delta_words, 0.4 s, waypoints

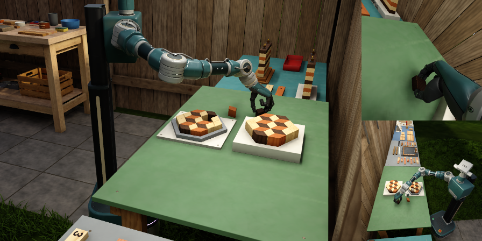R 362 614 1485, 0 100 0, 100 0 8, 33, tips 15 23 124, 24 71 125, 7 71 125, -10 40 66, -22 39 60. Base. Camera 650, 1 41 91, 100 -1 0

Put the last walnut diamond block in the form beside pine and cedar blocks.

R up 12 close 17t501510498i500497499m499497499r500500497l501500497 B500500500
